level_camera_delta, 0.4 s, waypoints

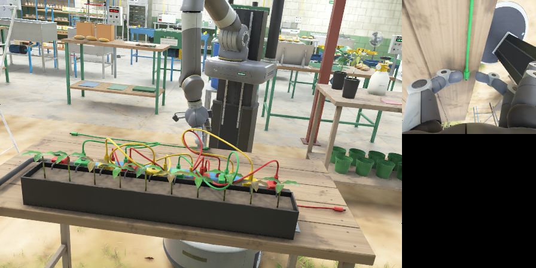R 50 549 1385, 23 97 8, 4 -9 100, 24, tips 0 -25 157, 30 124 158, 0 23 160, -30 123 158. Base. Camera 572, 3 34 94, 100 -9 0

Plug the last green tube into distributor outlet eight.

R501519500500500500501t500500500i500500500m500500500r500503498 B500500500
